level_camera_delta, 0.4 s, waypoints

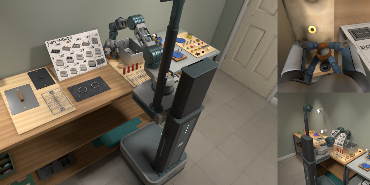R -165 1022 1552, -14 99 -9, -97 -12 23, 48, tips 0 -34 158, 34 0 158, 0 34 158, -33 0 158. Base. Camera 1063, 6 68 73, 100 -9 0

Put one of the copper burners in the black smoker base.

R500490500500500500481t500515494i477500491m500476491r523500491 B500500500
